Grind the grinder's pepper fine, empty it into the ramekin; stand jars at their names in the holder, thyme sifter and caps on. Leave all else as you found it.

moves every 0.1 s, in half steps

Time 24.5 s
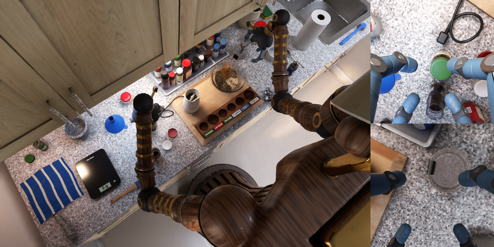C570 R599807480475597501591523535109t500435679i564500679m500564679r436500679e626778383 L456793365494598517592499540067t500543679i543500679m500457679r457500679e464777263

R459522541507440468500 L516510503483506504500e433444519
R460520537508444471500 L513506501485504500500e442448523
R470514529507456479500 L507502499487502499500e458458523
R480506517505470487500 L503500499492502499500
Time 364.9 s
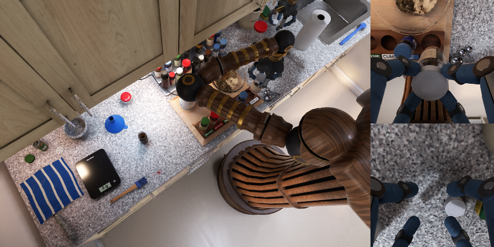C570 R654815541498600500521500598064t500458679i542500678m500542679r458500678e728701477 L598769410501600500513500599047t500531677i536499679m501464677r470499676e506709361

R500512565500490496500 L500546496499502502500
R501508548501492498500 L498536495
R502506527 L500522496
R501502509503498499500
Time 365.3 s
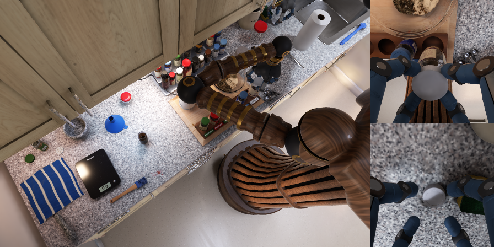C570 R655817553500600499515501599064t500458679i542500678m500542679r458500678e718706479 L598777410500600499514501599047t500531677i536499679m501464677r470499676e507714361

R500498500 L503500497
hold
hold
hold
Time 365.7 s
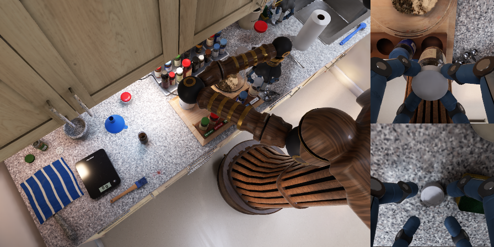C570 R655817553500600500515500599064t500458679i542500678m500542679r458500678e717706479 L598777410500600499514500599047t500531677i536499679m501464677r470499676e507714361

L498504499501500503500t499473485i457499473m499541475r541500472
L497512501500500504500
L498522504501500507500
L499530506501500509500
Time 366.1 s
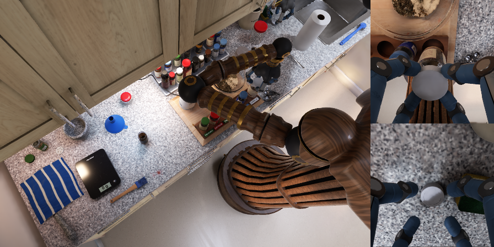C570 R655817553500600500515500599064t500458679i542500678m500542679r458500678e717706479 L598780411497600500514501599047t500531677i536499679m502464677r470499676e508714362

L500530504501500507500
L499526502500500504500
L498524499
L499522497
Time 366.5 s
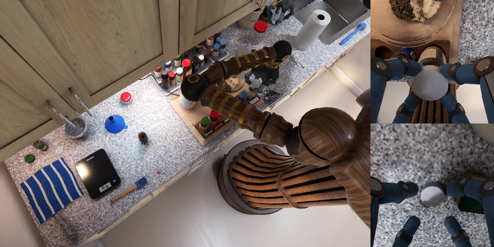C570 R655817553500600500515500599064t500458679i542500678m500542679r458500678e718706479 L598787412493600499514502599047t500531677i536499679m502464677r470499676e510716364

L500520496
L500520496
L499520497
L499518497
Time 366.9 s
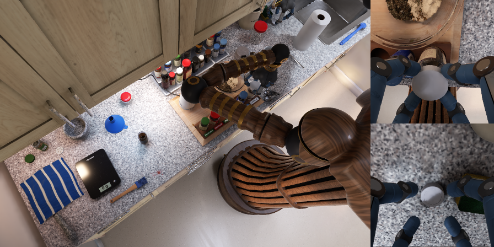C570 R655817553500600500515500599064t500458679i542500678m500542679r458500678e718706479 L598792412493600500514501599047t500531677i536499679m502464677r470499676e510719364

L500512496
L500508496
hold
hold
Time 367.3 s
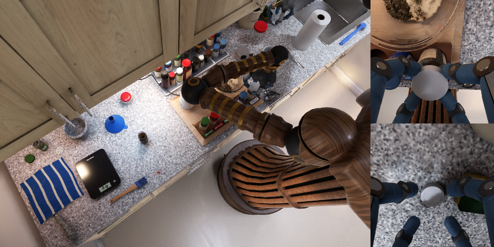C570 R655817553500600500515500599064t500458679i542500678m500542679r458500678e718706479 L598794412493600500514501599047t500531677i536499679m502464677r470499676e511720363

hold
R500502496 Lt500486494i476499489m499523490r523500489
R499506497 Lt500501500i499500500m500501500r501500500
R501514498 Li501500500m500499500r499500500
R501518498e478516501 L499500497t500501500i501500500m500499500
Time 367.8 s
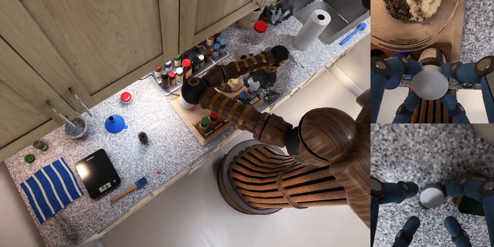C570 R655819553500600500515500599064t500458679i542500678m500542679r458500678e717707479 L598794412494600500514501599052t500534678i538499680m502462678r468499677e511720363

R501522498e475516502 Lt500501499i501500499m500499499r499500499
R501520498500500500500 Lt500502499i502500499m500498499r499500499
R501516498 L501496498t500509500i507500499m499493500r491500501
R501512498 L501490498t500509501m498492501r488501502
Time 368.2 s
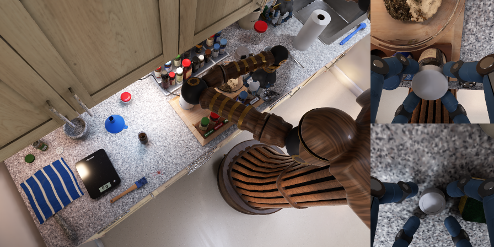C570 R655824554500600500515500599064t500458679i542500678m500542679r458500678e715710479 L598794412494600500514501599058t500537677i541499679m502459677r465499676e511720363

R500512496 L500478496i504500500m498496501r492501502
R500510496 L500468496i501501500m499500501
R500504496 L500468496r499500501
R499502497 L500474496
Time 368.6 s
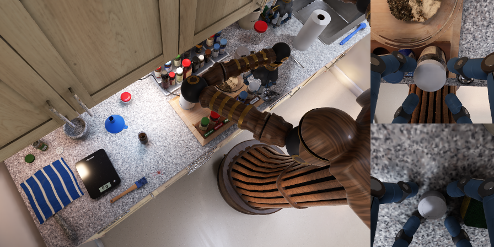C570 R655827554500600500515500599064t500458679i542500678m500542679r458500678e714712479 L598788412493600500514501599068t500544678i545500679m500456679r457500678e510717364

Li499500500
hold
hold
R502496496t500505500i496500500m500495500r504500500 L499498497
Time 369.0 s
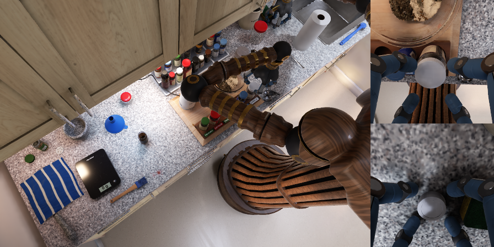C570 R655827554500600500515500599064t500458679i542500678m500542679r458500678e713712479 L598787412493600500514501599068t500544678i544500679m500456679r456500679e510717364

hold
Rt500505500m500495500r504500500
Rt500505500i496500500m500495500r504500500
Rt500505500m500495500r504500500
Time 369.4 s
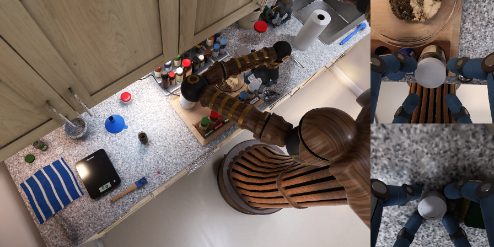C570 R655827554500600500515500599050t500466679i537500678m500536679r463500679e714712478 L598787412493600500514501599068t500544678i544500679m500456679r456500679e510716364

Rt500505500i496500500m500495500r504500500
Rt500505500i496500500m500495500r504500500
Rt500505500i496500500m500495500r504500500
Rt500505500i496500500m500495500r504500500
Rt500500499i496500500m500499499r504500500
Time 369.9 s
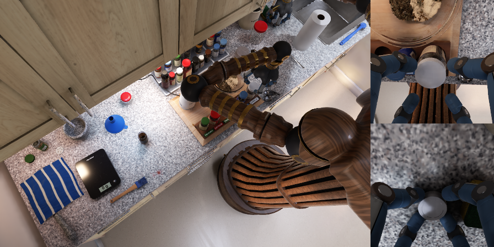C570 R655827554500600500515500599041t500471679i533500678m500531680r468500679e714712479 L598787412493600500514501599068t500544678i544500679m500456679r456500679e510716364

Rt500499499i496500500r505500500
Ri496500500r499500500
Rt500504499i497500499m500494498r504500498
Rt500510496i490500495m500486494r512500494
Rt500514494i483500491m500479491r520500491
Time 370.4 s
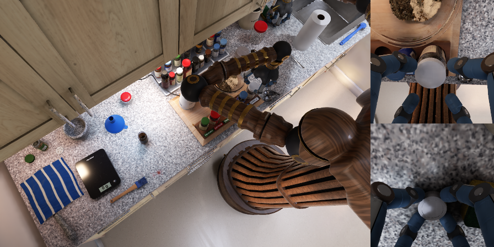C570 R655827554500600500515500599040t500471679i530500679m500531679r470500679e714712479 L598787412493600500514501599068t500544678i544500679m500456679r456500679e510716364

Rt500515493i481500490m500478490r521500490
Rt500514493m500479490r520501490
Rt500510495i488500494m500485493r513501494
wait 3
Ri486500494m499484493r514501494
Rt500512494i484500492m499482491r516501492
Rt500514493i483500491m499480490r518501491
R500494496t500510495i488500494m500485493r513501494
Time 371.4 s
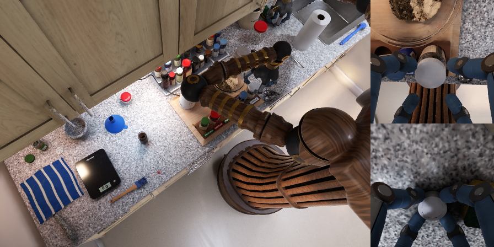C570 R655827554500600500515500599038t500472678i529500678m500529679r471500678e714712479 L598787412493600500514501599068t500544678i544500679m500456679r456500679e510716364

Rt500511495i486500494m500483492r515501493
Rt500513494i484500493m500481491r517501492
Rt500514493i482500491m499479489r519500490
R499492497r519500491 L500492496
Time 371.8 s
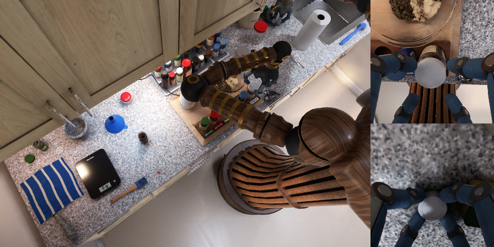C570 R655827554500600500515500599038t500472678i529500678m501529679r471500678e714712479 L598787412493600500514501599068t500544678i544500679m500456679r456500679e510716364

R500484496 L498484495503498499500t500501500
R501472487502496501500r519501491 L489476491504486495500t500498500i495500499m500505499r505500499
R501462477503490503500 L477470484507472490500t500499500i499500500m500501500r501500500
R498456458504478506500e548468494 L463470474510456482500t500497500i495500499m500505499r505500499
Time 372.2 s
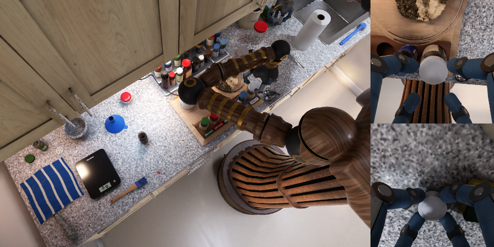C570 R655823553500600501513499599037t500472678i529500678m500529678r471499678e719708478 L596783411496600501507499600065t500543678i542500678m500458679r458500678e506717359

R497452440506468507500e564462488 L451474466512444477500t500501500i502500500m500498500r498500500
R494452421507460509500e572464483 L443478465512436472500e448530363
R491454414509456510500e572468479 L441480464510434472500i503500501r497500501e455526355
R487456412509454508500e561470480 L444482463507436468500e474540347
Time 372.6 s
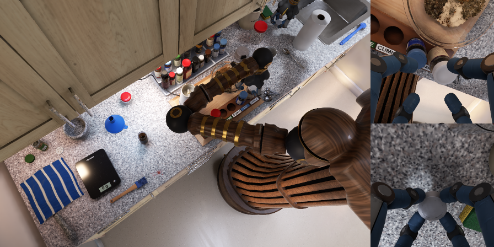C570 R654812537492599506483492598037t500472678i529500678m500529678r471500678e736698475 L584777404513598513458493590067t500543678i543500679m500457678r457500678e495723330

R483458412508454508500e549470482 L445482466503436467500
R478460414507454505500e534472486 L442482467500436463500
R473460417507456503500e524470490 L443482465499438462500
R466460416506456501500e507468499 L443482465495438461500
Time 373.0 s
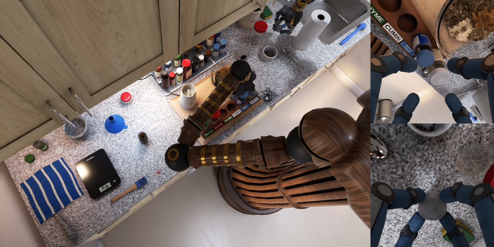C570 R649804519485598510452484586037t500472678i529500678m500529678r471500678e745691471 L573773397530592525420510560067t500544678i543500679m500457679r456500679e497735295

R463458414505456498500e497470503 L441482464492438457500
R457458417506456496500e485468511 L440482463489440454500
R454462419507456494500 L440482463486442451500
R451466421505456493500e464468517 L441484464484446450500
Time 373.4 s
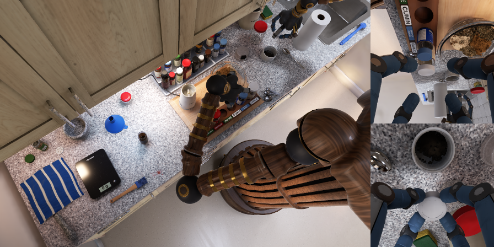C570 R640795501485598510426482564037t500472678i529500678m500529678r471500678e744683472 L560768390546581537411543517067t500544678i543500679m500457679r456500679e509746268

R450464422505456493500e450466520 L441484464481448448500
R446466423506456492500e445464522 L443482465479450448500
R444466422504456491500e436470523 L443482465475452446500
R442466423504454491500i483499492m500479489e427472523 L441482464473456445500
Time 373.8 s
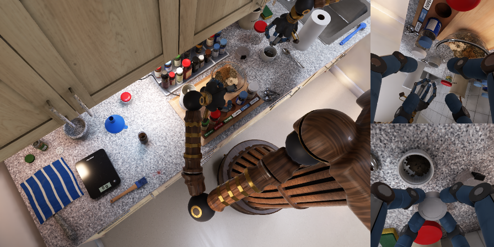C570 R628788484487599510408485535037t500472678i529500678m500529678r471500678e733675476 L548764383560566546437574477067t500544678i543500679m500457679r456500679e520753253

R442468423502454490500e419472522 L441484464472460443500
R441468425502452490500e413474520 L443484465470462442500
R439470424502452490500e408478517 L445484466469464441500
R439470424502452490500e405476514 L445482466468468438500
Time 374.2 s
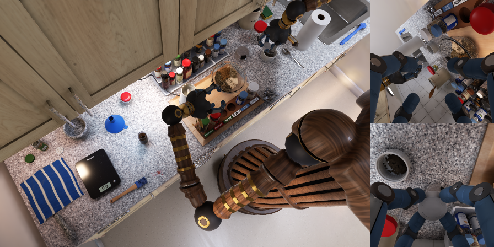C570 R615781468492599509400492500037t500472678i529500678m501529678r471500678e715669480 L535760376570547553485583446067t500544678i543500679m500457679r456500679e526753246

R440470427499452491500e409482509 L445484466466472438500
R441470429498452490500e411486505 L445482466464478437500
R440470431497452492500e412488502 L447482466462482436500
R442472432497452492500e413492500 L447484466462484436500
